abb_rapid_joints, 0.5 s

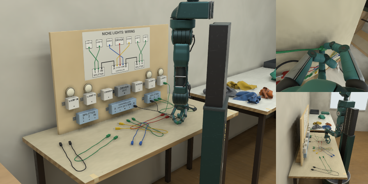R joints 82 -2 99 0 -97 -167, 129 -189 9, 5 64 -77, 6 77 64, 21, tips 0 30 105, 12 7 149, -11 7 149. Torso joints 763. Base. Camera -264 1595 735, 34 -90 -28, -94 -35 -1
MoveAbsJ [81.6,-2.4,99.4,0.0,-96.7,-167.1], vmax, fine, tool0;
g_MoveTo 21.1;
Set_thumb [0.0,29.5,104.9];
Set_index [12.0,6.9,149.4];
Set_middle [-11.5,6.6,149.2];
Set_torso [762.6];
Set_base [0.0,0.0,0.0];

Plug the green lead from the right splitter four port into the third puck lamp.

MoveAbsJ [82.9,-0.1,103.0,2.7,-101.9,-156.0], vmax, fine, tool0;
g_MoveTo 6.1;
Set_thumb [0.0,29.4,104.7];
Set_index [-5.7,-3.9,136.8];
Set_middle [6.1,-4.1,136.7];
